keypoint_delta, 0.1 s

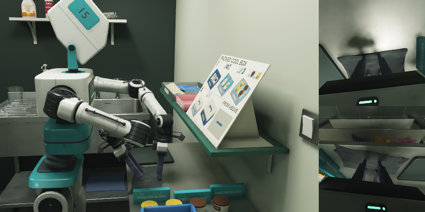R -82 640 1289, 56 83 -1, 1 1 100, 42. L 7 643 1290, -9 100 0, -1 0 -100, 42. Base. Camera 673, 0 24 97, 100 -1 0

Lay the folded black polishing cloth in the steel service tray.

R500502500500500500500500500 L500502501501500500500500500 B500500500
